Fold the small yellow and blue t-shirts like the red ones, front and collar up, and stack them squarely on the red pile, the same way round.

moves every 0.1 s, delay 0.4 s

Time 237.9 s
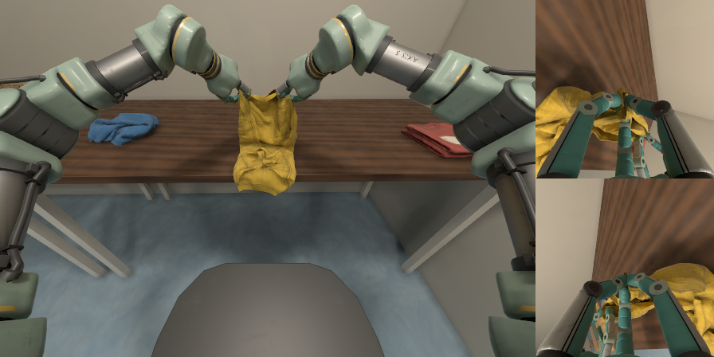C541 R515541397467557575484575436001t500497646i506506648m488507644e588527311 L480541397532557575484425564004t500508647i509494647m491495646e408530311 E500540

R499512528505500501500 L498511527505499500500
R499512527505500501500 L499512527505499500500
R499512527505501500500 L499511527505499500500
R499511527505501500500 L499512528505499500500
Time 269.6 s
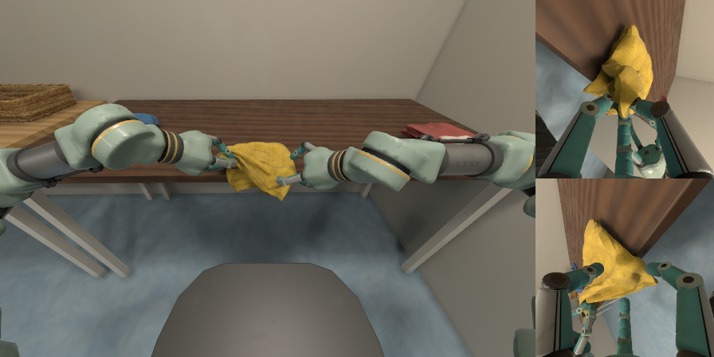C541 R518575342453561564497571429068t500458646i536521647m463521647e615542299 L475568346552559562494430571001t500508647i508494648m494494648e379553294 E500540

R505496491500492498500
R504497493
R502498496500497499500
R500498498
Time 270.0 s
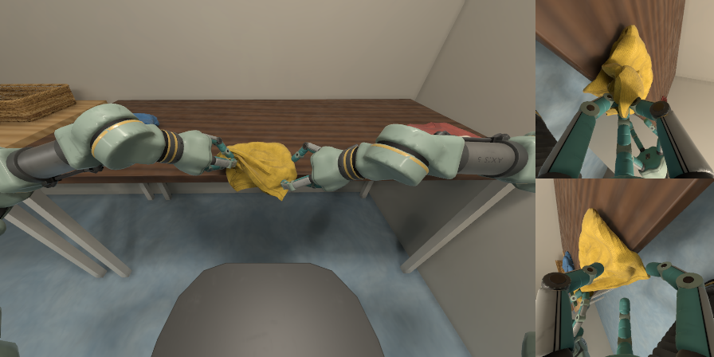C541 R519574339448563558508570429068t500458646i536521647m463521647e619541294 L475567346552559562494430571001t500508647i508494648m494494648e379553294 E500540

hold
hold
R501501498502498499500
R503503497503495498500
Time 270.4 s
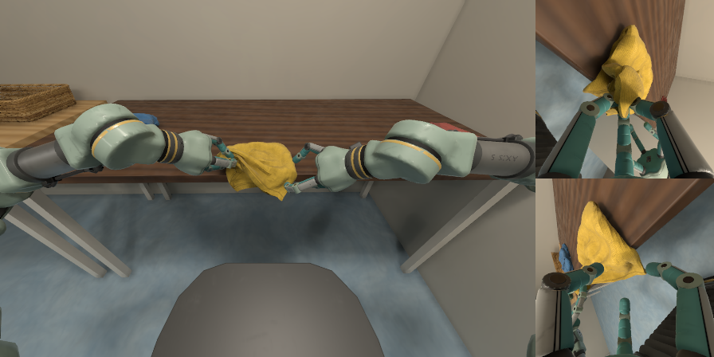C541 R520574337446564555512570430068t500458646i536521647m463521647e621541293 L475567346552559562494430571001t500508647i508494648m494494648e379553294 E500540

R505506496505491496500
R505507495507489495500
R505509495509486494500
R505510495509485494500
R505511495509484494500
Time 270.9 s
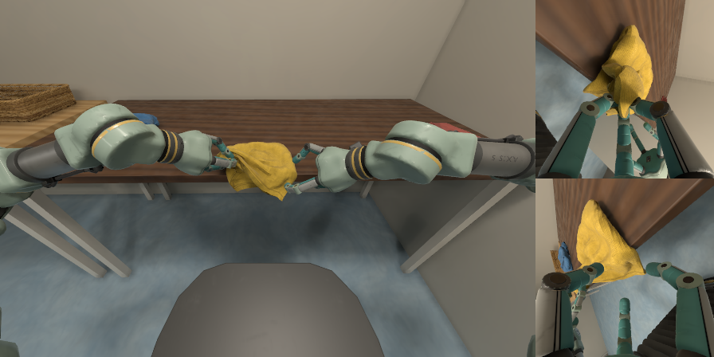C541 R521575337445564554515571432068t500458646i536521647m463521647e622542291 L475568346552559562494430571001t500508647i508494648m494494648e379553294 E500540

R504511496510484494500e509506490
R503511497510484494500e506504492
R502512497510484493500
R501515497511485493500
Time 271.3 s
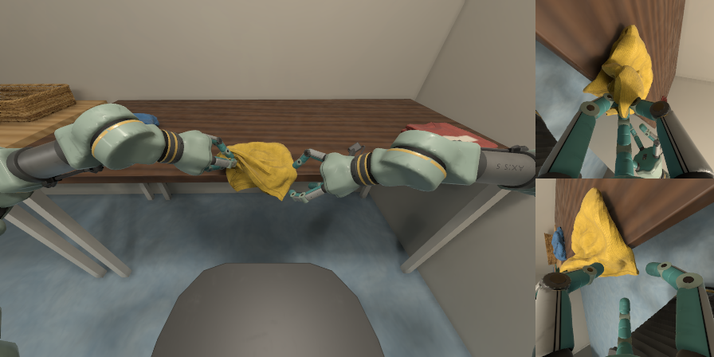C541 R522578335441563551531576443068t500458646i536521647m463521647e625545288 L475567346552559562494430571001t500508647i508494648m494494648e379553294 E500540

R499518497512486493500
R497521498513487494500
R496521498514487494500
R495520498514487494500
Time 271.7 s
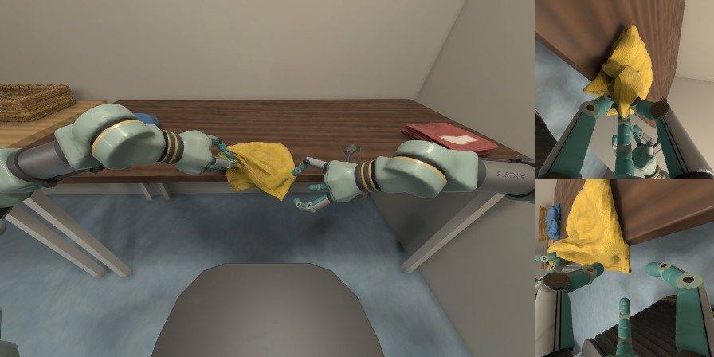C541 R523582334437561547546579460068t500458646i536521647m463521647e628547285 L475568346552559562494430571001t500508647i508494648m494494648e379553294 E500540

R493517499514488494500
R487514501511491495500
R481513504508495496500
R478509507506498497500
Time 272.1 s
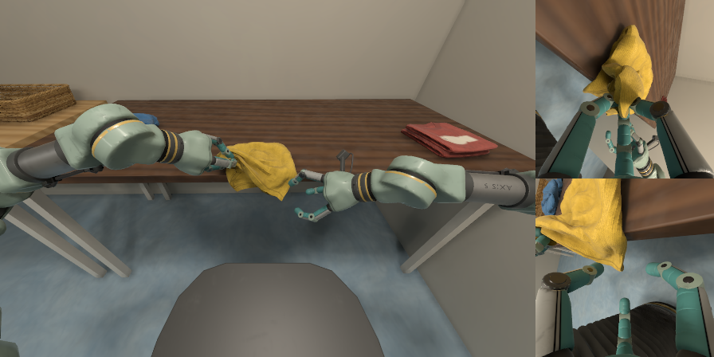C541 R522590334434559546557580480068t500458646i536521647m463521647e628551285 L475568346552559562494430571001t500508647i508494648m494494648e379553294 E500540

R479506508504499497500e480504523
R484502506e484500518 Le499497499
R488501504501500499500e488499513
hold
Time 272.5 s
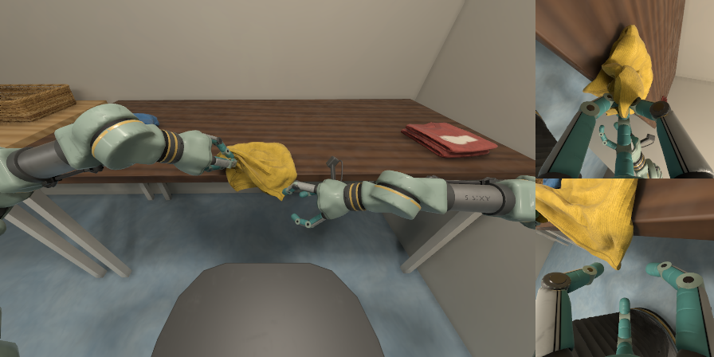C540 R518595335432557546563577497068t500458646i536521647m463521647e624555291 L475567346552559562494430571001t500508647i508494648m494494648e379553295 E500540

L500499499
hold
hold
hold
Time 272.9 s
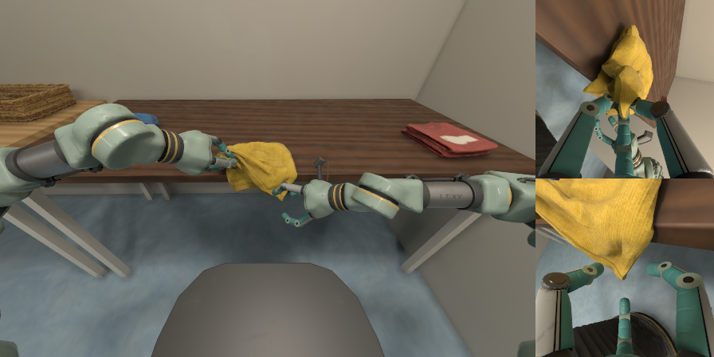C541 R512597337433557548565576499068t500458646i536521647m463521647e620555295 L475568346552559562494430571001t500508647i508494648m494494648e379552294 E500540

R499498500t500503500i497498500m503498500
Rt500505500i496497500m504498500
R499498501i496497500m504498500
R499498501t500505500i496497500m504497500
R498498501t500505500i495497500m504497500
R498498501t500505500i495498500m505497500
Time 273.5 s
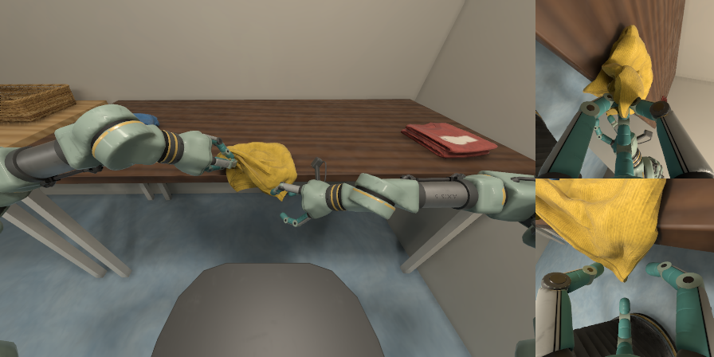C541 R512597337433557548565576499066t500460646i535520647m465520647e619555296 L475568346552559562494430571001t500508647i508494648m494494648e379552294 E500540

R499498501t500504500i495498500m505498500
R499498501t500504500i495497500m505498500
R499498501t500504500i496497500m505498500
R499498501t500504500i496497500m504497500
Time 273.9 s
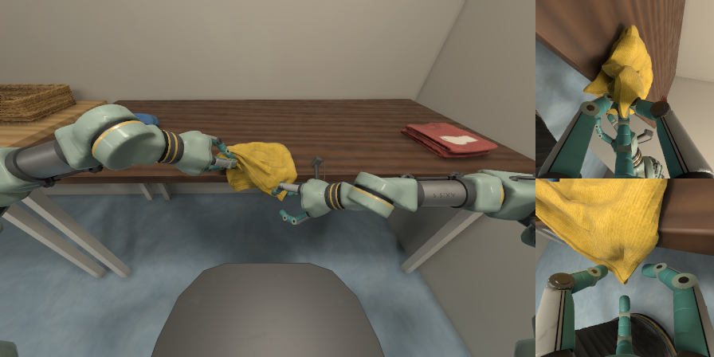C541 R511597338433557548565576499053t500466646i530517647m469517647e619555296 L475568346552559562494430571001t500508647i508494648m494494648e379552294 E500540

R499498501t500504500i495497500m504497500
R499498501t500504500i495498500m504497500
R498498501t500504500i495497500m505497500
Rt500504500i495497500m505498500
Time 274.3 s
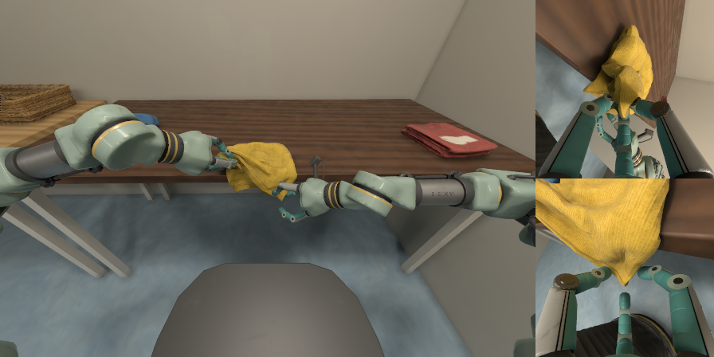C541 R511596339433557548565576499041t500471646i524514647m475515647e618555297 L475568346552559562494430571001t500508647i508494648m494494648e379552294 E500540

R498498501t500504500i495497500m505497500
Rt500504500i495497500m505497500
R499498500t500504500i495497500m505497500
Rt500504501i495497500m505497500
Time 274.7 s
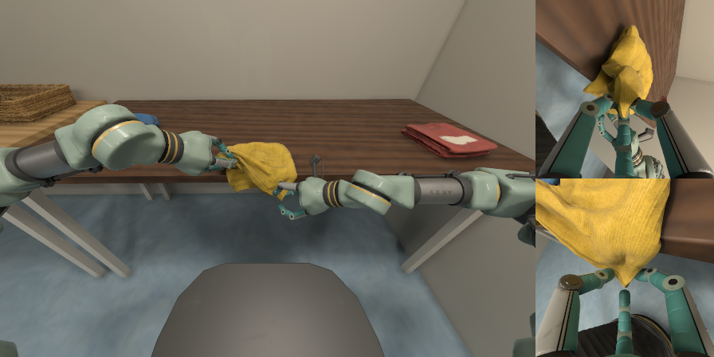C541 R510596339433557548565576499030t500476646i519511647m480511647e618555297 L475568346552559562494430571001t500508647i508494648m494494648e379552294 E500540

Rt500504501i495497500m505497500
Rt500505500i495497500m505497500
Rt500506499i495497499m505497499
Rt500506499i494497499m505497499
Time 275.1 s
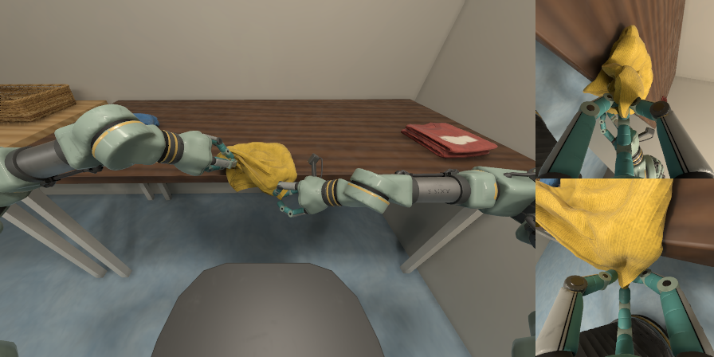C541 R510596340433557548565576499018t500481646i513508647m486508647e618554298 L475568346552559562494430571001t500508647i508494648m494494648e379552294 E500540

Rt500505500i495497500m505497500
Rt500505500i495497500
Rt500506500i493496499m507497499
Rt500507499m508496498
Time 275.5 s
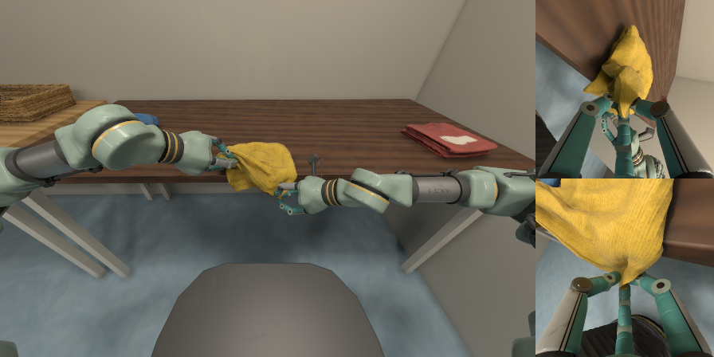C541 R510596340433557548565576499005t500488647i508504647m491505647e618554298 L475568346552559562494430571001t500508647i508494648m494494648e379552294 E500540

Rt500509496i487493493m513493493
Rt500522487i471483478m529484479
Rt500533476i460477460m540477461
Rt500535474i458475455m542476456
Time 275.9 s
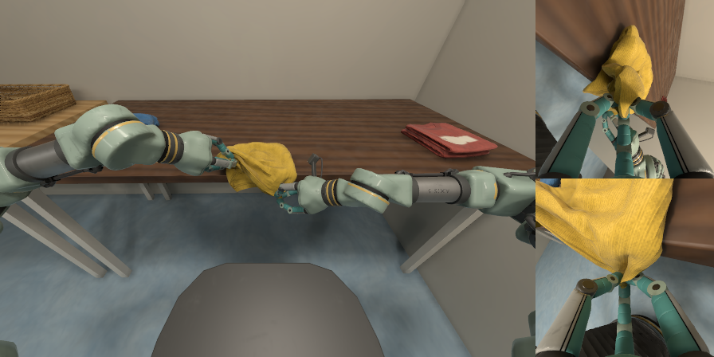C541 R510596340433557548565576499003t500489648i507504649m491505649e618554298 L475568346552559562494430571001t500508647i508494648m494494648e379552294 E500540

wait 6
R501495496498502501500
R501491493496504503500
R502485490493507506500
R502480489490509507500
R503476490488510509500 L500499499500501500500
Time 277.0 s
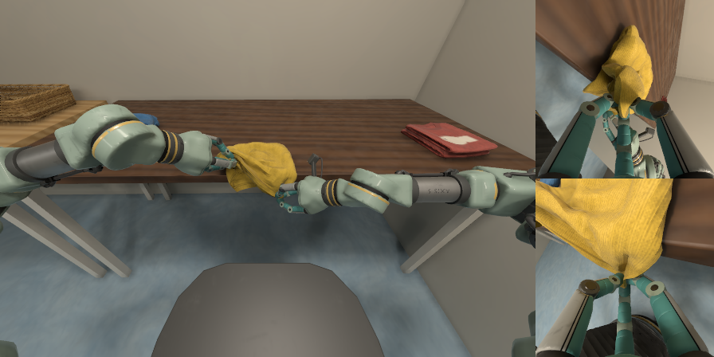C541 R510596340434557548565576498000t500492647i507504649m493504649e618554297 L475568346552559562494430571001t500508647i508494648m494494648e379552294 E500540

R503473493487511509500 L500499499500502501500
R503473497486512510500e501488497 L499498500500504501500
R502473499485512509500 L500498500501506501500
R502474502485512509500 L500498500501507501500
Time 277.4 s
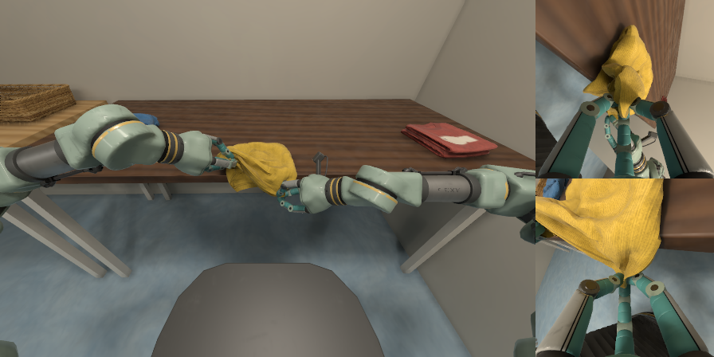C541 R511590336434557548558580484000t500492647i507503649m493504649e619553296 L475568346552559562494430571001t500508647i508494648m494494648e379552294 E500540

R502474503485512509500 L500499499501508502500
R503473508486513509500i457476455 L499498499501510503500
R504473513485513509500 L499498499501513504500
R504473521486512508500 L498498500502515504500
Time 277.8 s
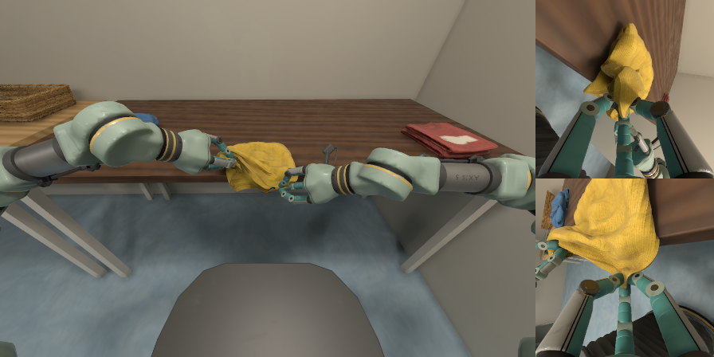C541 R512581336434558547545581463000t500492647i507503649m494504649e619548295 L475568347555559559499429571001t500508647i508494648m494494648e378552293 E500540

R504473528486511507500 L498497501502515504500
R503470531490507504500 L498492505502512503500
R502468531494502501500 L499484511501509502500
R501465528 L500475517500506502500
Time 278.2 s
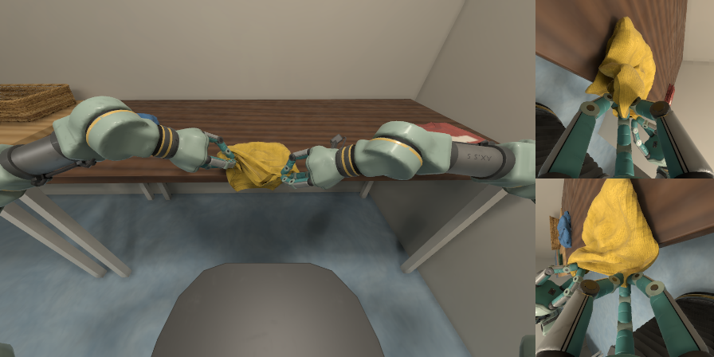C541 R513572340435560547529577443000t500492647i507503650m494504649e619545296 L474567346560561552512429569001t500508647i508494648m494494648e377552292 E500540

R500466526499498499500e486481508 L500468523499504502500
R500466524499497499500 L501465526499503501500
R500468524 L500464528500503501500
R500469525500497499500 L500465529500503501500
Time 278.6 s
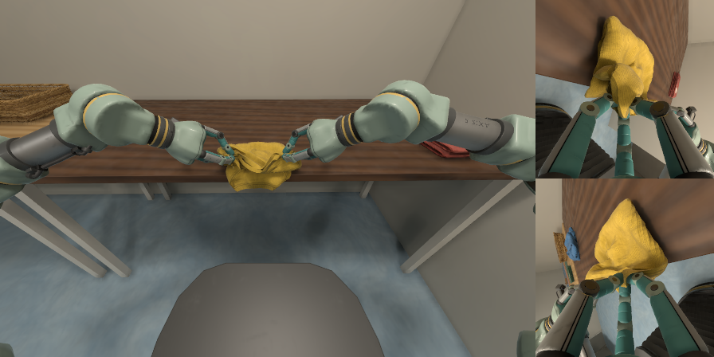C541 R514562351436562544524571434000t500492647i508503650m494504648e615540298 L474563350564562545523428566001t500508647i508494648m494494648e378550293 E500540

R500469527500497499500 L500466530
R500470530 L500467532499502501500
R500470532500498499500 L500468533
R499471534499499498500 L499470534500502502500
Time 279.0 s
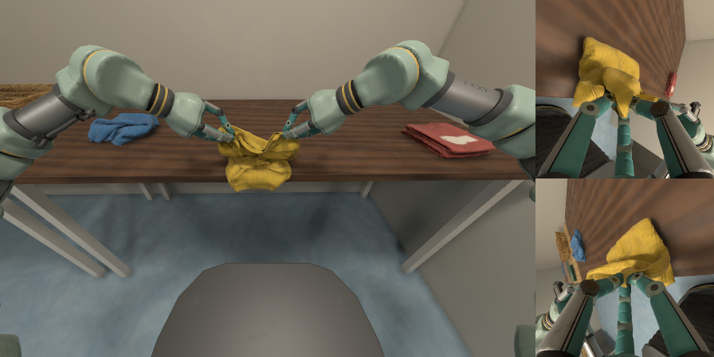C541 R514551360435564542527570434000t500492647i508503650m494504648e610534301 L474552359565564542527429566001t500508647i508494648m494494648e384544298 E500540

R499472535499498498500 L499472535500501502500
R498476537 L499477537500501502500
R499482539500498499500 L499481539499501502500
R499488541500499499500 L499488541
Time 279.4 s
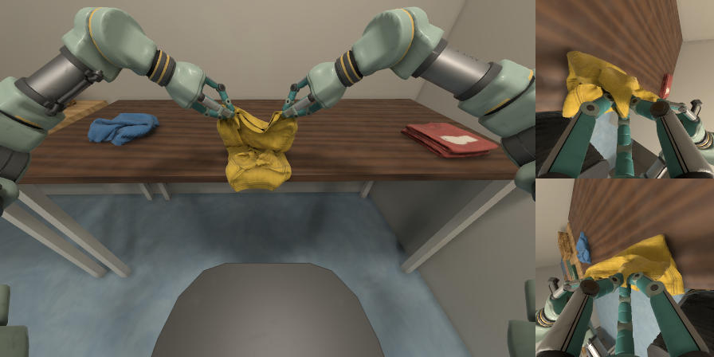C541 R514541371435565539530569435000t500492647i508503650m494504648e601529305 L474541371565565540529431566001t500508647i508494648m494494648e393536303 E500540

R499494542 L499493542
R499497540 L499497539501500500500
R500499534 L499498534
R500499526 L499499526
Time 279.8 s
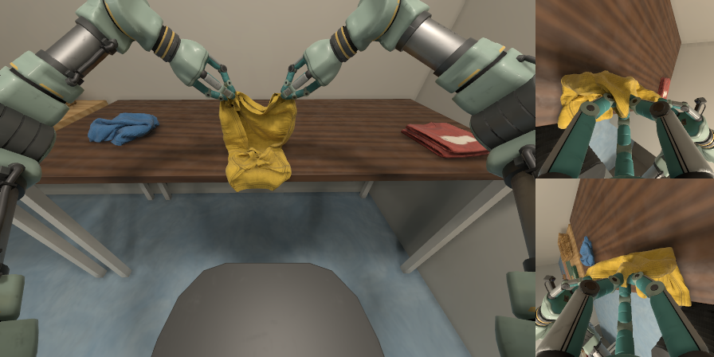C541 R513535385435567537533568434000t500492647i508503650m494504648e588524310 L473535385564567537532432566001t500508647i508494648m494494648e405529309 E500540

R501499517 L499498517
R500498508m539476458 L500498508
R500498502i455476453 L500498502
Rm536477460 L500499499
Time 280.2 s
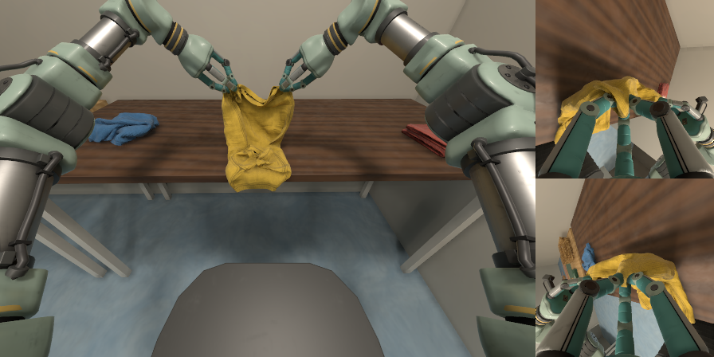C541 R513534397435567536533568434000t500492647i508503650m495504648e573523314 L473535397564567537532432566001t500508647i508494648m494494648e420526313 E500540

hold
hold
hold
hold
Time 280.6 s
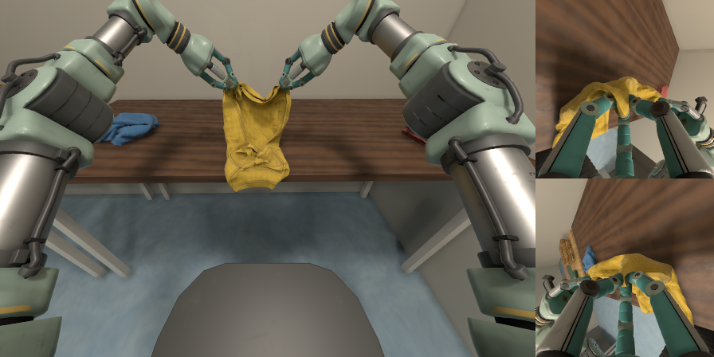C541 R513534400435567537533568435000t500493647i509503650m498504647e567522315 L473534400564567538532432566001t500508647i508494648m494494648e424524314 E500540

R501500496
R501500496 L500499496
R501500496
L501499496
hold
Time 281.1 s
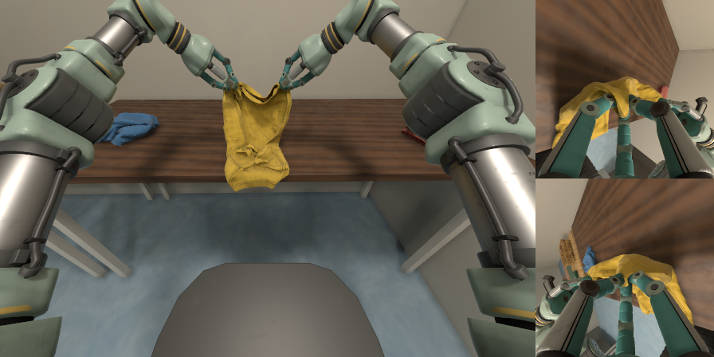C541 R513534400435567537533568435000t500493647i509503650m498504647e568522315 L473534400564567538532432566001t500508647i508494648m494494648e424524314 E500540

hold
hold
hold
hold
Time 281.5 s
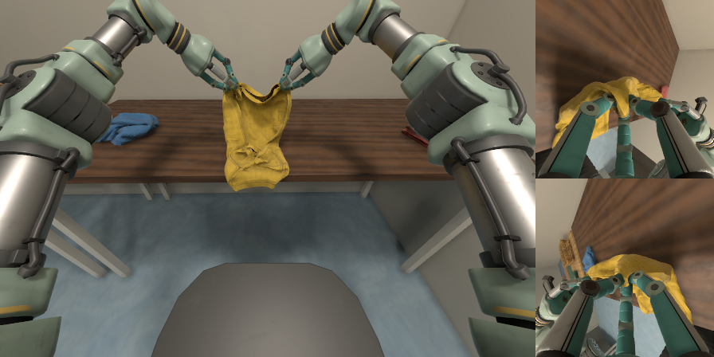C541 R513535400435567537533568434000t500493647i509503650m498504647e569522315 L473534400564567538532432566001t500508647i508494648m494494648e423525314 E500540

hold
hold
hold
hold
Rm536476459
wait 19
R497498492 L499498495
R494497486 L499498491
R491495479 L498497485
R488495473 L498497480
R487496467 L498497476
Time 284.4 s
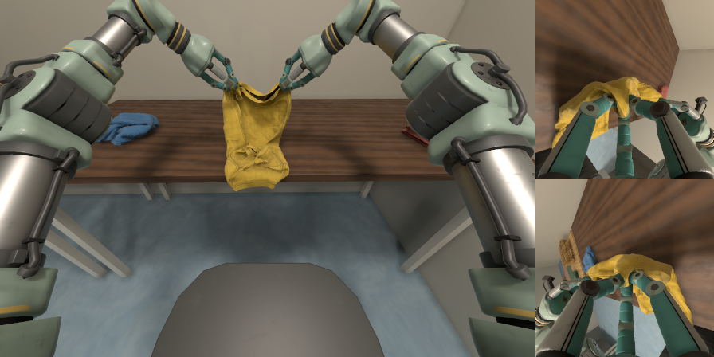C541 R513534400435567537533568434000t500493647i509503650m498505647e569522315 L473534400564567538532432566001t500508647i508494648m494494648e423525314 E500540

R487497463 L498498473
R491498460 L499499469
R495500460t500530477m534475461 L500500467499501500500
R498505461499499500500 L500504465
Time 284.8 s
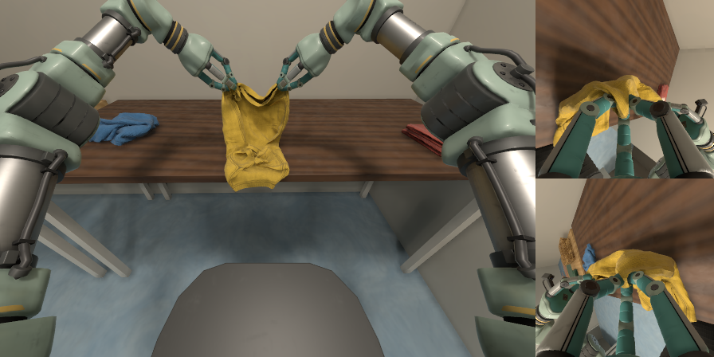C541 R510533393436567537533568435000t500493647i509504650m498505647e578522313 L472534395564567538532432566001t500508647i508494648m494494648e414526312 E500540

R501510462498499501500 L501509465498501499500
R502516464 L501513465
R503520466498499501500 L501516465
R503522467 L501518466499501499500
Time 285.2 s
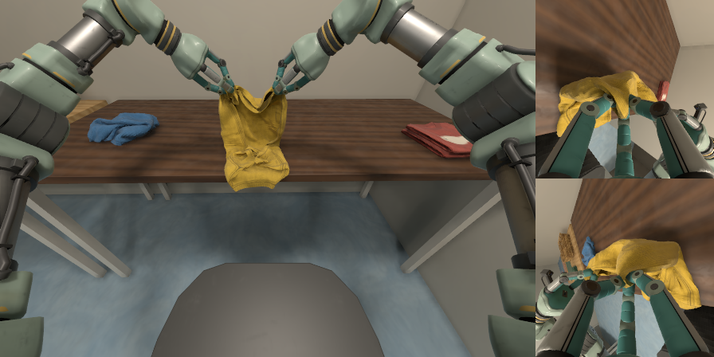C541 R506534380435567537533568435000t500496646i511502651m502506646e589523309 L472534385564567538532432566001t500508647i508494648m494494648e404529308 E500540

R504523468 L501521466
R505524469499499501500 L501522468498501499500
R506525471498499501500 L501524469
R507527473 L502526471498502499500
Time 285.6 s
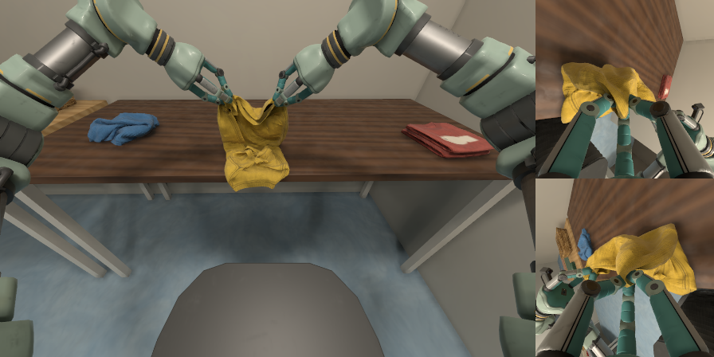C541 R507539368434567535533567434000t500496646i511502651m502506646e598527306 L472539373565567537532433567001t500508647i508494648m494494648e394534304 E500540

R508528475498499500500 L502528473
R508530477498499500500 L501530475
R508530480498499501500 L501531477498501499500
R508532482498499501500 L501532479
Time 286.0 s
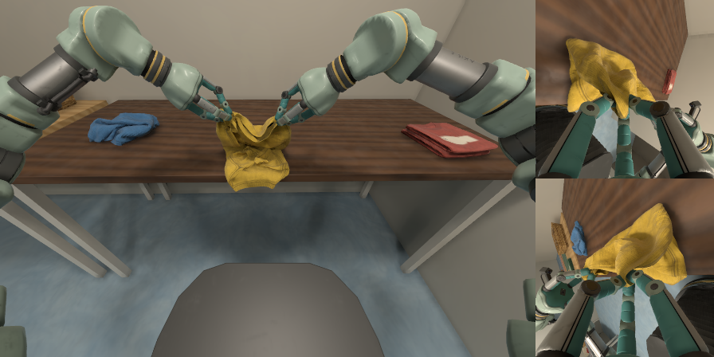C541 R509548358434566534532567433000t500496646i511502651m502506646e606532303 L472547363566567535532433568001t500508647i508494648m494494648e387540300 E500540

R508532484e513517493 L501533482498501499500
R506530487499499500500 L501531485
R505526490499499500500 L500527488498501500500
R504519493 L501521492
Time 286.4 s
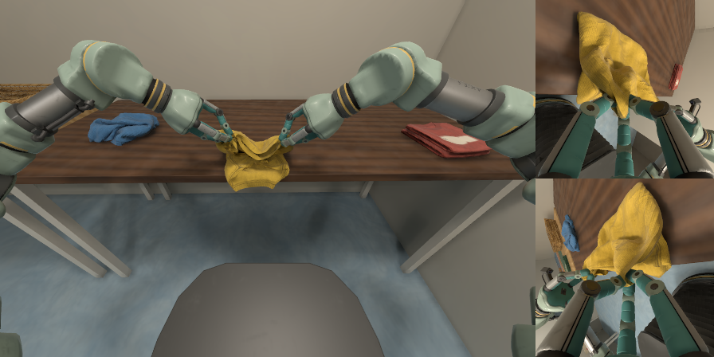C541 R511559351433567532533566432000t500496645i511502651m502506646e612538300 L473558354567567533532434568001t500508647i508494648m494494648e382547296 E500540

R503514496499500500500 L501515495
R502507498 L500508497
L500503498
hold
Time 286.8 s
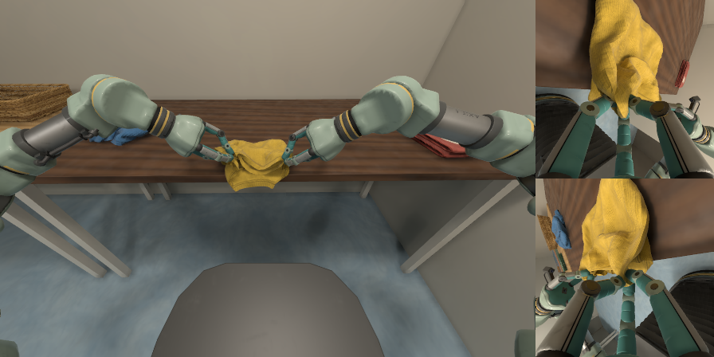C541 R513569347432567531533565431000t500496645i511502651m502506646e616543298 L473568350568567531532435569001t500508647i508494648m494494648e379553294 E500540

R500499499
hold
hold
hold
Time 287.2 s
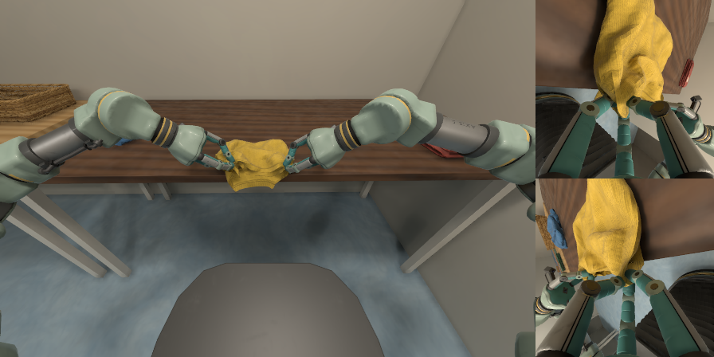C541 R514572346432567530533564431000t500496645i511502651m502506646e616544298 L473572349568567531532436570001t500508647i508494648m494494648e378554294 E500540

hold
R500498500 L500498500
L500498501
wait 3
R500503500 L501503499
R500508501 L502508499
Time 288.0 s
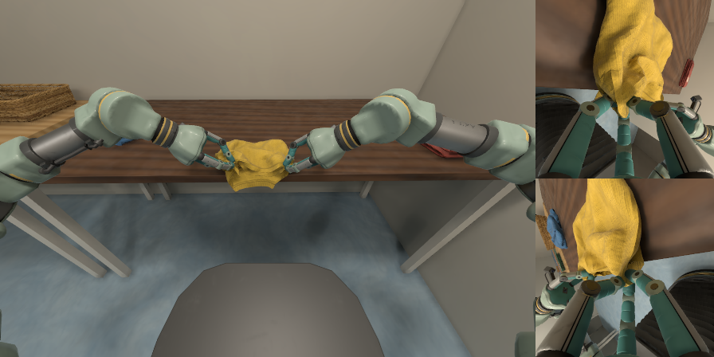C541 R514572346432567530533564431000t500496645i511502651m502506646e616544298 L473572349568567530532436570001t500508647i508494648m494494648e379554294 E500540

R500512501 L503512499
R500511501 L503513500
R500507500 L502509499
L501504499
hold
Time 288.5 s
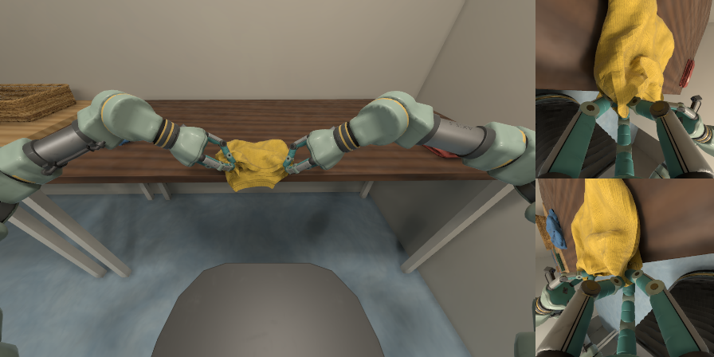C541 R514574347432567530533564431000t500496645i511502651m502506646e616545298 L474573350567567531532436570001t500508647i508494648m494494648e379555294 E500540

hold
hold
Ri455478457m532476462
Rt500523482i459480462m526478469 Lt500472480i466521467m532520468
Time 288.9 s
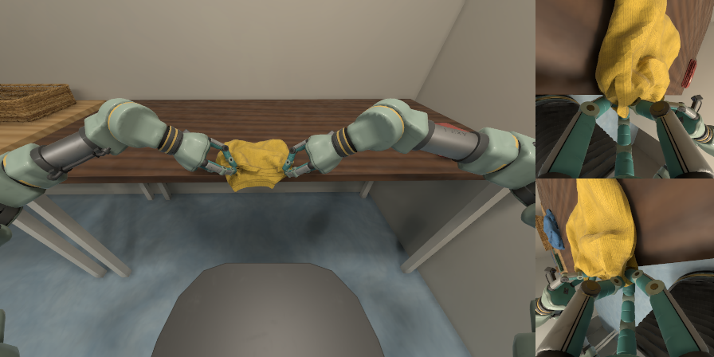C541 R514576347432567530533564431000t500496645i511502651m502506646e616547298 L474576350568567531532436570001t500508647i508494648m494494648e379557294 E500540

R500498499t500503494i481493484m505490489 L500498499t500493492i486509487m512509487
R500497499t500479501i509509496m479505500 L500497499t500517498i511495497m487494497
R500496499t500474502i517514497m470510502 L500496499t500524500i519490499m479489500
R500496499t500472503i519517498m467512504 L500495499t500525502i522487501m476487502
R500496499t500487501i513510500m482508502 L501495499t500512501i514492502m486492502
R501496499t500497500i505503500m495503500 L500496499t500503500i505497501m495497500
R501495499m501500500 L499496499t500499500i502499501
R503495499i499499500 L498496499i500499500m501501500
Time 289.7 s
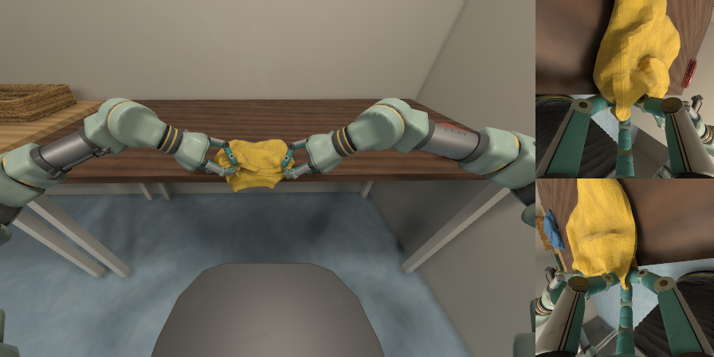C541 R514576347432567530533564431030t500475646i520510647m482511646e616546298 L474576350567567531532436570031t500526646i519489645m480488646e379556294 E500540

R504494499t500501500 L496495498t500496499i495503499m506503499
R506494498m501500500 L495493497t500492498i490506497m510506497
R507492496 L493492496
R510490495 L490489496t500496499i496502499m504502499
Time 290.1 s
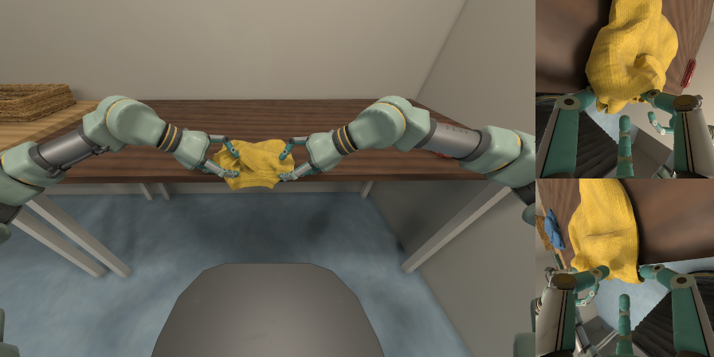C541 R514575347432567530533564431050t500467646i528516646m471516646e616546298 L474575350568567531532436570049t500533647i528484647m472483646e379556294 E500540

R513487495 L488487495t500499501m500500501
R515484495 L485483495t500507502i509495503m492495503
R516481495 L484481495
R517476496 L483476496
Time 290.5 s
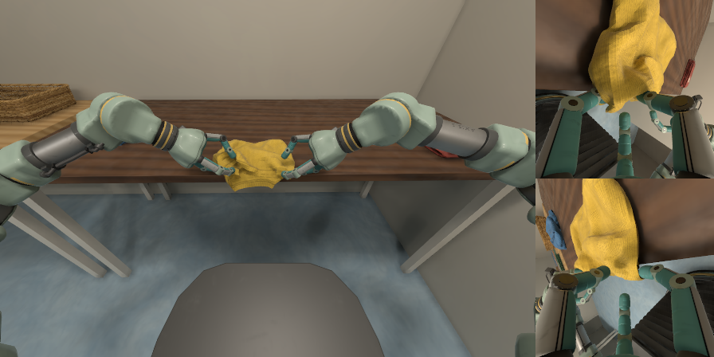C541 R516573347432567530533564431048t500468646i528516646m472516646e618545296 L472573349567567530532436570031t500526645i519489644m480489644e377555292 E500540

R517472497 L484473497
R516470499 L485470499
R513469500 L487469500
R510471502 L490471502
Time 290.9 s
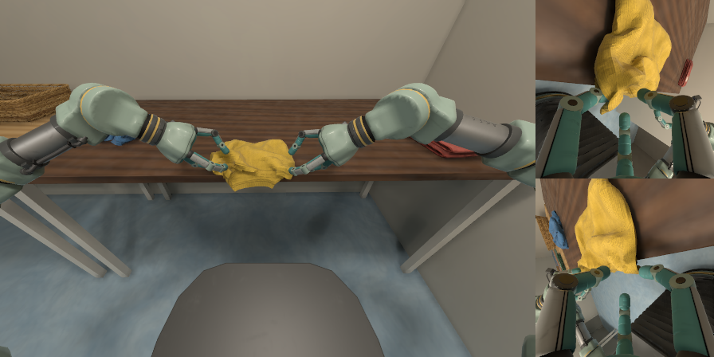C541 R520569345432567530533564431048t500468646i528516646m472516646e620544294 L468568348567567531532436569043t500530646i525486646m475485646e375553290 E500540

R506475502 L494475502
R503484502 L497483501
R501491500
hold
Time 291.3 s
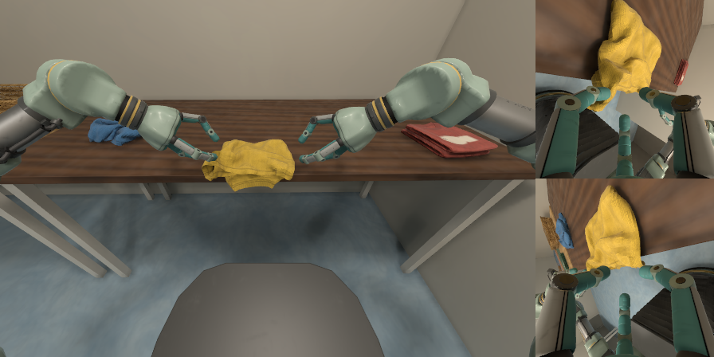C541 R526558345432567530533564431048t500468646i528516646m472516646e622539290 L462558348567567531532436570047t500532647i527484647m473484647e374548288 E500540

hold
R500499499
hold
hold
